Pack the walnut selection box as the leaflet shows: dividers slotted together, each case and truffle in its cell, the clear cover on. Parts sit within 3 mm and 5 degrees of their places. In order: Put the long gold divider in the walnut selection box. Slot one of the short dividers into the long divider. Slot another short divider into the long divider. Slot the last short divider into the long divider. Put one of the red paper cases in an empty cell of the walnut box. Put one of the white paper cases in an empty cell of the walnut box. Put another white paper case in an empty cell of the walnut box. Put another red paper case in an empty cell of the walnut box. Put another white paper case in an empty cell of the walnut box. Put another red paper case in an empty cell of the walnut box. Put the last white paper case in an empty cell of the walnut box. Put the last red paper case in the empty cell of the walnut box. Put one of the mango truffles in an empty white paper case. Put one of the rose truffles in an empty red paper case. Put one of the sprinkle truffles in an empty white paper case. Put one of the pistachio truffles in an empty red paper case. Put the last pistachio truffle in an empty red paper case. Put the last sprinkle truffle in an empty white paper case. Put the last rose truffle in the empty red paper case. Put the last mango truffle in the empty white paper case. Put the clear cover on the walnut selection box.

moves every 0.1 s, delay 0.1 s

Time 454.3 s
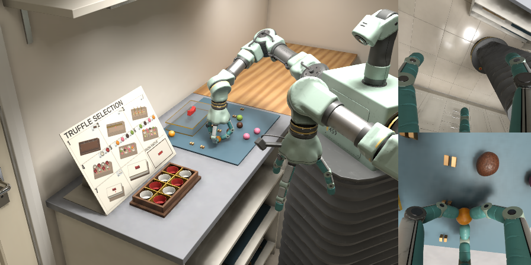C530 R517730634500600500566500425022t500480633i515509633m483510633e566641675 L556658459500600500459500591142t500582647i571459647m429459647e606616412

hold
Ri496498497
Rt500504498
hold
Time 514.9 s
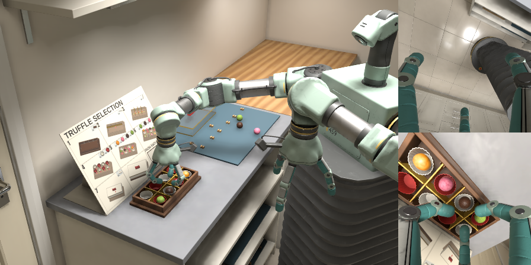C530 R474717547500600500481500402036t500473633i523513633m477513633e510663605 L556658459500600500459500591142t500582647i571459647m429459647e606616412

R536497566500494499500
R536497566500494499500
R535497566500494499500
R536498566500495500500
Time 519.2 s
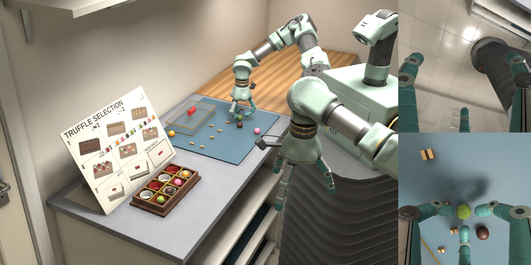C530 R543728681500600500535500406037t500473633i523513633m477513633e601627679 L556658459500600500459500591142t500582647i571459647m429459647e606616413

hold
hold
Rt500505500i496498500m504498500
Rt500506500i495497500m505497500
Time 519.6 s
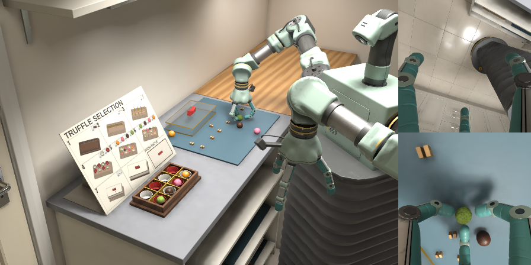C530 R543730681500600500537500407037t500473633i523513633m477513633e599629680 L556658459500600500459500591142t500582647i571459647m429459647e606616412

hold
Rt500503500i495497500m505497500
Rt500503500i495497500m505497500
Rt500503500i495497500m505497500
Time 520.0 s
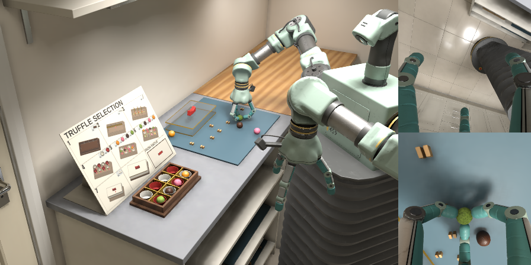C530 R543730681500600500536500407024t500479633i517510633m483510633e599629680 L556658459500600500459500591142t500582647i571459647m429459647e606616412

Rt500499499i498499498m502499498
Rt500501498i496498496m504498496
Rt500504497i493496495m507496495
Rt500505497
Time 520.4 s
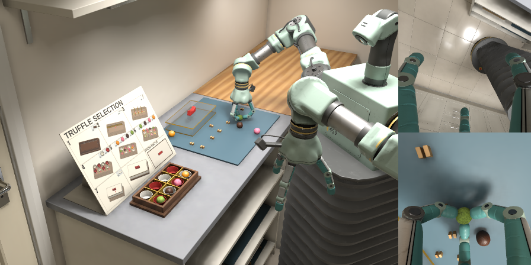C530 R543730681500600500536500407022t500479632i516509632m484509632e599629680 L556658459500600500459500591142t500582647i571459647m429459647e606616412

hold
Rm507496496
hold
R501495500
R501488500
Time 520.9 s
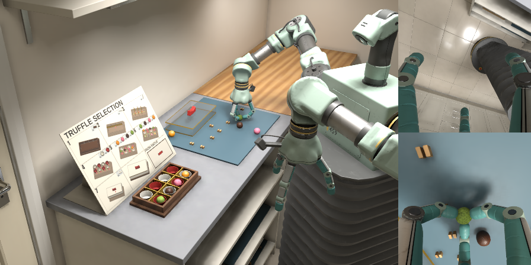C530 R543730681500600500536500407022t500479632i515509632m484509633e599629680 L556658459500600500459500591142t500582647i571459647m429459647e606616413

R501479500
R501470500
R502470499
R502479499
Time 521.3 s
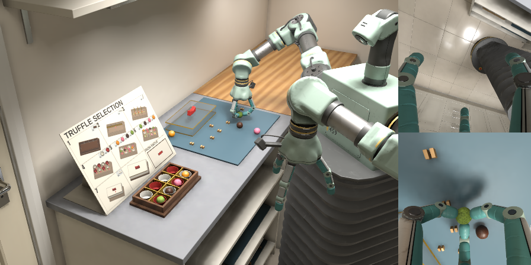C530 R543725681500600500536500407022t500479632i515509632m484509633e601626679 L556658459500600500459500591142t500582647i571459647m429459647e606616412

hold
hold
hold
R494493489500502500500
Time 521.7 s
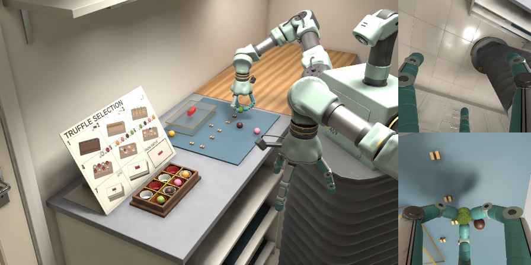C530 R543720681500600500536500407022t500479632i515509632m484509633e603623678 L556658459500600500459500591142t500582647i571459647m429459647e606616413

R486488476500504500500i495495496
R475486460500506500500e479503501
R468489450500508500500e470509502
R464492444500509500500e463514502
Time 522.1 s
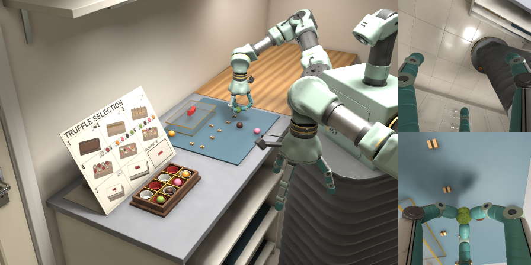C530 R539717675500600500533500406022t500479632i516509632m484509633e600623678 L556657459500600500459500591142t500582647i571459647m429459647e606616413

R463495441500510500500e457518501
R463496440500510500500t500504498i495497497m505496496
R463496440500510500500t500503498i496497498m504497497
R462496440500509501500
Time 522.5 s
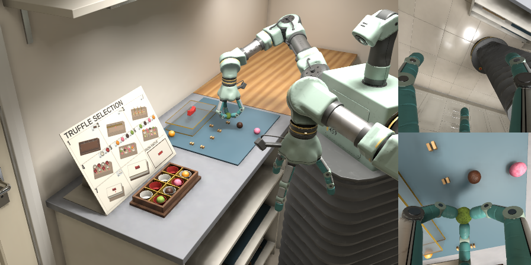C530 R526716656501600500523500403022t500479632i516508632m484509632e587628679 L556658459500600500459500591142t500582647i571459647m429459647e606616413

R462497440500509501500
R462497440499509501500m504497497
R463497440499510500500
R463497440499510500500
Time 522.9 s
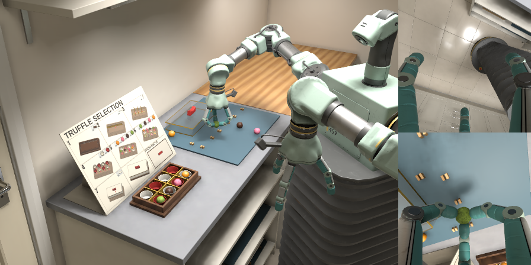C530 R513715636500600501512501401022t500479632i516508632m484509632e569638676 L556658459500600500459500591142t500582647i571459647m429459647e606616413

R463498440500510500500
R462498440500510500500
R462498440500510501500e442533458
R462498439500509501500
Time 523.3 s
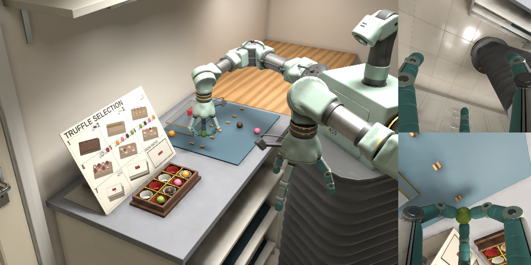C530 R501715617501600500501500400022t500479632i516508632m484508632e550651667 L556658459500600500459500591142t500582647i571459647m429459647e606616413

R462498439500509501500
R463498440500509500500t500504498i496497497m504496497
R463500440500510500500
R464503442500510500500
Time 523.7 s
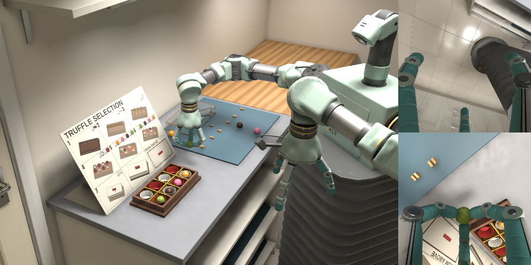C530 R487715597500600500490500401022t500479632i516508632m484508632e532659651 L556658459500600500459500591142t500582647i571459647m429459647e606616413

R466507445500509501500
R474516457500507501500
R483523472500505501500t500505497i496496497m505496496
R492526486i495496497m506496496
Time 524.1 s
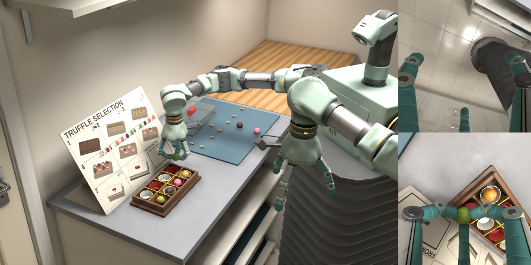C530 R476717578501600500479500402022t500479632i516508632m484508632e520664633 L556658459500600500459500591142t500582647i571459647m429459647e606616413

R498523495
R501514499
hold
R501501500
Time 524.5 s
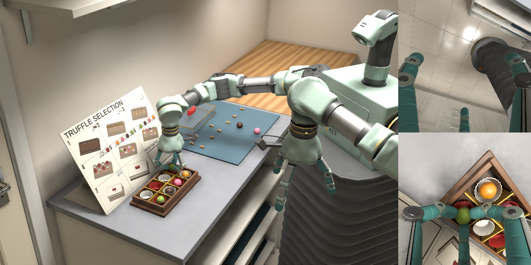C530 R474726575500600500477500403022t500479632i516508632m484508632e519668629 L556658459500600500459500591142t500582647i571459647m429459647e606616412

hold
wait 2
R502499500
R502500500t500504498i497497498m504496497
Rt500501499i499499499m502499499
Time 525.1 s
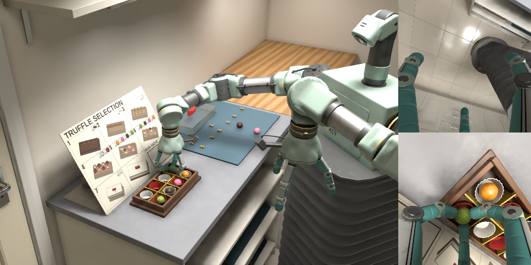C530 R474726575500600500477500403021t500479632i515508632m484508632e519669629 L556658459500600500459500591142t500582647i571459647m429459647e606616412

Rt500499500i501500500m499500500
Rt500498500i502501500m498501500
Rt500497500i502501500m497502500
Ri502501500
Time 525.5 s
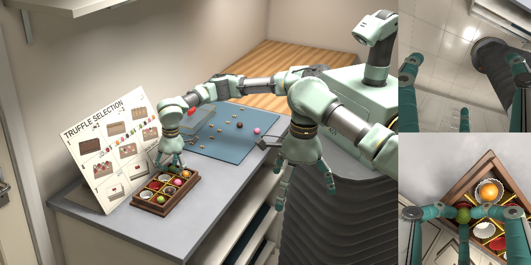C530 R474726575500600500477500403024t500478632i517509632m483509633e519669629 L556658459500600500459500591142t500582647i571459647m429459647e606616412

R502499501500501500500
Rt500498501
Rt500498501
hold
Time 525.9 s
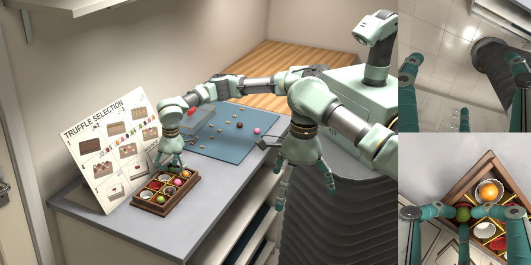C530 R474726575500600500476500403028t500476632i518509632m481510633e519669629 L556658459500600500459500591142t500582647i571459647m429459647e606616412

R501499500t500503501i500501500m502500500
Rt500502500i497499499m503499499
Rt500504499i494498497m506498497
Rt500505498i492496496m507496496
Rt500505498m506497497
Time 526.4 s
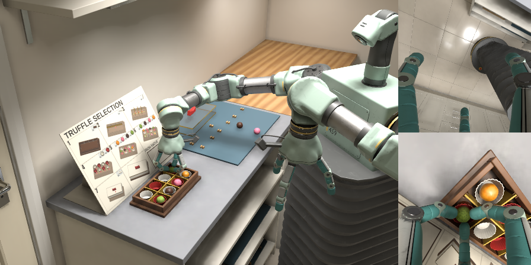C530 R474727575500600500476500403020t500479631i514508631m485509631e519669629 L556658459500600500459500591142t500582647i571459647m429459647e606616412

Rt500499502i504503503m497502503
Ri507504504m495503504
Rm494503503
Ri503501501m497501501
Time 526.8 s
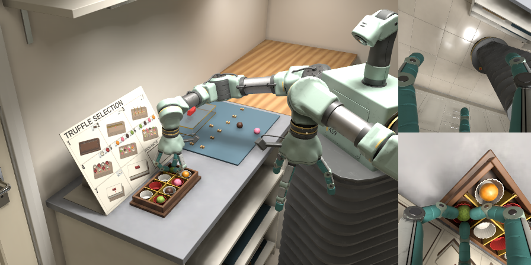C530 R474727575500600500476500403022t500480632i516510632m484509633e519669629 L556658459500600500459500591142t500582647i571459647m429459647e606616412

Rm499500500
hold
R503492501500499500500t500497500i503502500m498501499
R504479504t500496500i504502500
R512470514500497500500t500494500i506503500m495503500
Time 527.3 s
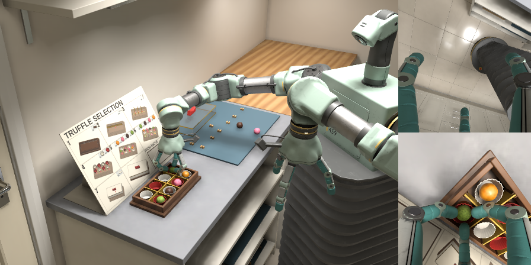C530 R474726575500600500477500403027t500478633i519511633m481510632e519669629 L556658459500600500459500591142t500582647i571459647m429459647e606616412

R523470530500495500500i504502500
R535478544500492500500
R541486552500491500500m499501500
R544493555500490500500
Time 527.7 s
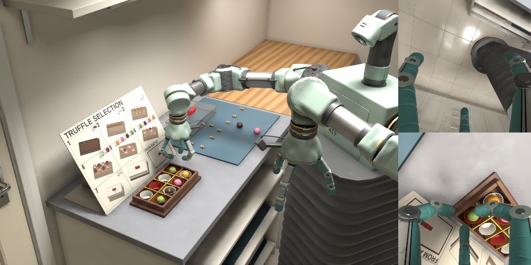C530 R481717585500600500483500402037t500473633i523513633m477513633e523664638 L556658459500600500459500591142t500582647i571459647m429459647e606616412

R544496556500491500500
R544497556500491500500
R544497556500491499500
R544497555501491499500
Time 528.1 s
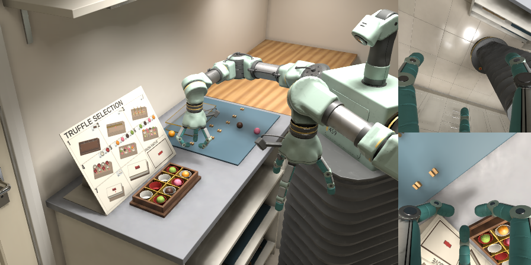C530 R495716604499600500493500400037t500473633i523513633m477513633e538658657 L556658459500600500459500591142t500582647i571459647m429459647e606616412

R545497556501490500500
R545498555500490500500
R545498556500491500500
R544499555500491500500
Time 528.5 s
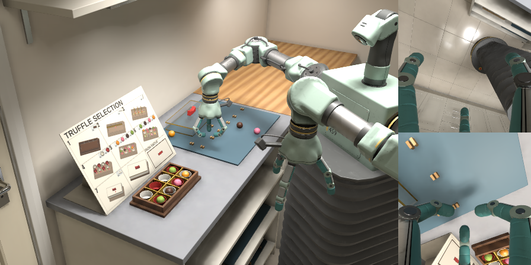C530 R509716622500600500505500400037t500473633i523513633m477513633e556646671 L556658459500600500459500591142t500582647i571459647m429459647e606616412

R544499555500491500500e557460516
R544499555500491500500e556464511
R544499556500491500500e557468508
R544500556500491500500
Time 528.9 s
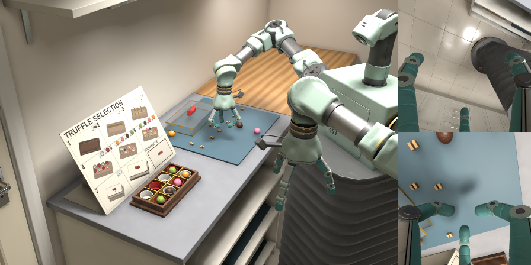C530 R523716641500600500515500401037t500473633i523513633m477513633e576632677 L556658459500600500459500591142t500582647i571459647m429459647e606616412

R543502554500491500500
R539505548500492500500
R532509540500493500500
R523509528
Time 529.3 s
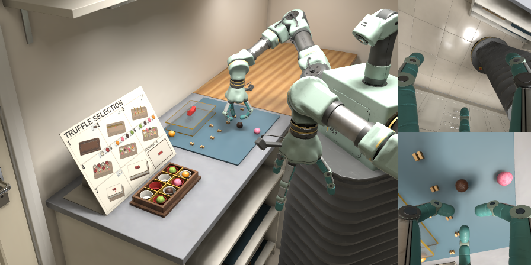C530 R537718658500600500525500403037t500473633i523513633m477513633e593623678 L556657459500600500459500591142t500582647i571459647m429459647e606616412

R513506516501497500500
R506502506
hold
hold
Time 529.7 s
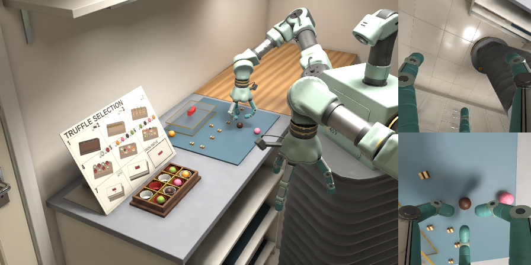C530 R541720664500600500528500404037t500473633i523513633m477513633e598621678 L556658459500600500459500591142t500582647i571459647m429459647e606616413

hold
R502510499500496500500
R503521500500492500500
R503528500500492500500
R502525500500495500500
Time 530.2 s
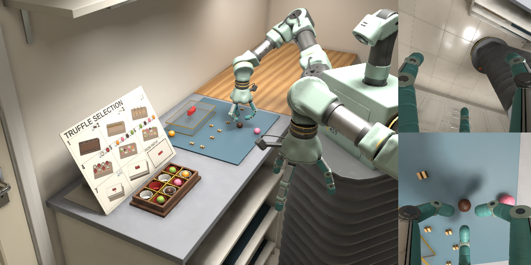C530 R541723664500600500532500405037t500473633i523513633m477513633e596622678 L556658459500600500459500591142t500582647i571459647m429459647e606616412

R502516500
R502507499500499500500
hold
Rt500505500i496498500m504498500
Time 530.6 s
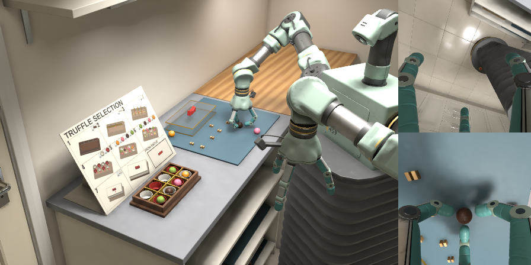C530 R541730664500600500536500407037t500473633i523513633m477513633e593625679 L556658459500600500459500591142t500582647i571459647m429459647e606616412

Rt500506500
Ri496498500m504498500
Rt500503500i496498500m504497500
Rt500502500i496498500m504497500
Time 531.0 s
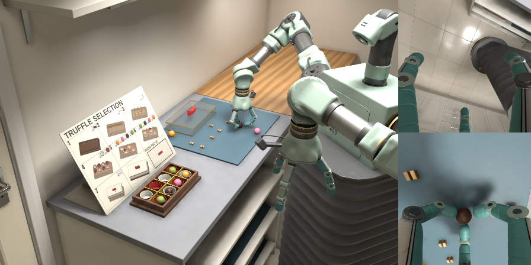C530 R542730664500600500536500407028t500478633i520511633m480511633e593625679 L556658459500600500459500591142t500582647i571459647m429459647e606616412

Rt500503500i496498500m504497500
Rt500503500i496497500m501500500
Rt500498500i496497500
Rt500501499i498499498m504498498
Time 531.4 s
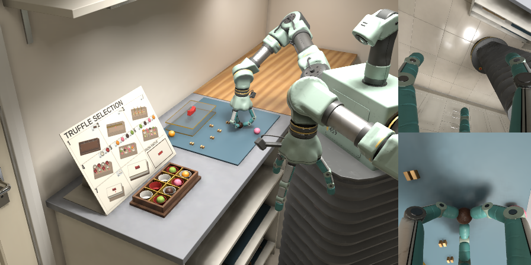C530 R542730664500600500536500407022t500480633i516509633m483509633e593625679 L556658459500600500459500591142t500582647i571459647m429459647e606616412

Rt500503497i496498496m507496496
hold
Rt500504498m505497497
hold
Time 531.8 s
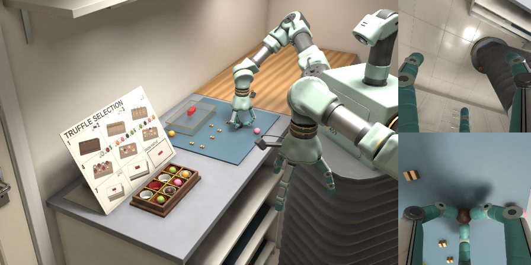C530 R542730664500600500536500407021t500480632i515509632m484509633e593625679 L556658459500600500459500591142t500582647i571459647m429459647e606616412

hold
R501492500i497497498
R501484500
R501474500e511491498
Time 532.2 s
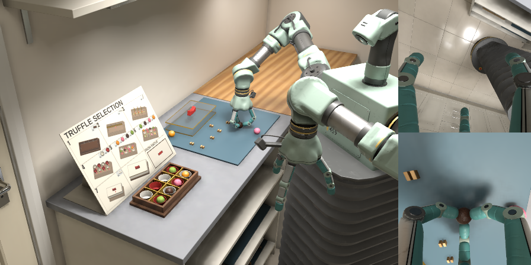C530 R542730664500600500536500407021t500480632i515509632m484509633e593625679 L556658459500600500459500591142t500582647i571459647m429459647e606616412

R501468499e513489497
R501474499
hold
hold
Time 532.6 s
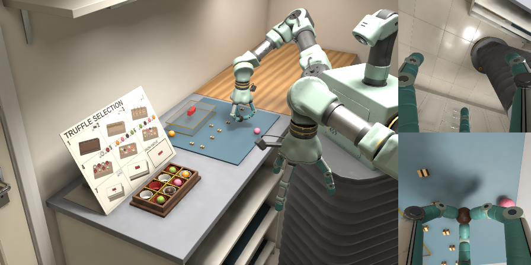C530 R541721664500600500536500407021t500480632i515509632m484509633e598621678 L556658459500600500459500591142t500582647i571459647m429459647e606616412

hold
hold
hold
R494493489500502500500
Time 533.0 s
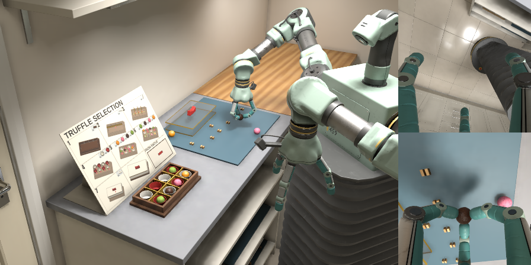C530 R541720664500600500536500407021t500480632i515509632m484509633e598621678 L556658459500600500459500591142t500582647i571459647m429459647e606616413

R486488478500504500500
R474486463500506500500
R466489452500508500500
R461492446500509500500
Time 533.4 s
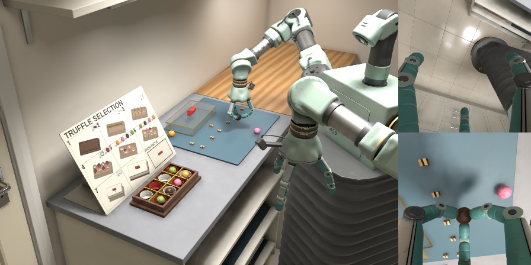C530 R537717658500600500533500406021t500480632i515509632m484509633e594621678 L556657459500600500459500591142t500582647i571459647m429459647e606616413

R460495443500510500500
R459496443500510500500
R460496442500510500500i497497498m505496496
R460496442500510500500
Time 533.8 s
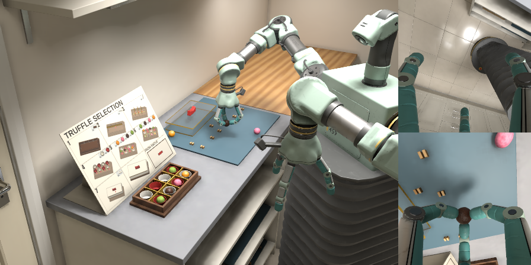C530 R524716640500600500523500403021t500480632i515509632m484509633e577629677 L556658459500600500459500591142t500582647i571459647m429459647e606616413

R460496442500510501500
R459497443500510501500
R459497443499509501500
R459498443499509500500e441545461
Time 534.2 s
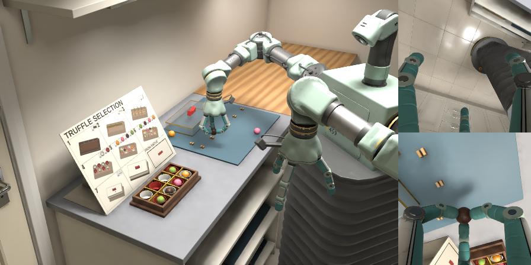C530 R510715622500600501512501401020t500480632i515509632m484508632e558645672 L556658459500600500459500591142t500582647i571459647m429459647e606616413

R459498442500510500500e442538455
R459497442500510500500
R460498442500510501500
R460498442500509501500
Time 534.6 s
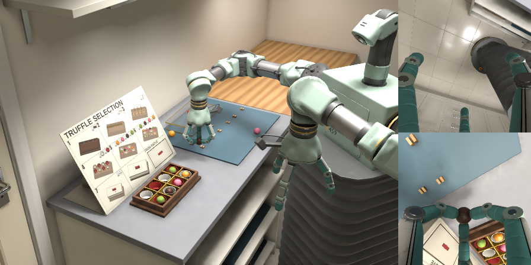C530 R496715603501600500500500400020t500480632i515509632m484508632e539658658 L556657459500600500459500591142t500582647i571459647m429459647e606616412

R460498443500509501500
R459499443501509500500
R460500443500510500500
R460503444500510501500
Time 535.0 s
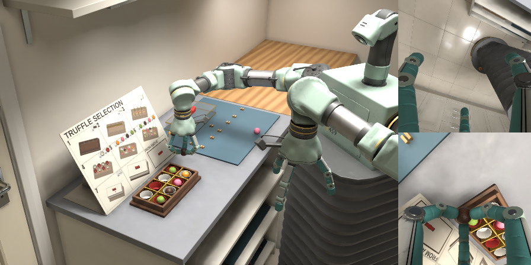C530 R482715584501600500490500401020t500480632i515509632m484508632e524664640 L556658459500600500459500591142t500582647i571459647m429459647e606616412

R463507447500509501500t500504498i497496498
R472516460500507501500t500505497i496495497m506497496e480502451
R483523474500505501500i495495497m507496496e489507466
R492526488
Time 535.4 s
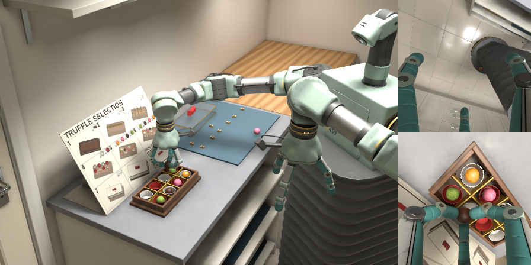C530 R469718566501600500479500402020t500480632i515508632m484508632e514665620 L556658459500600500459500591142t500582647i571459647m429459647e606616412

R498523496
R500515499t500504497i497497498m505498497
Rt500504498
hold
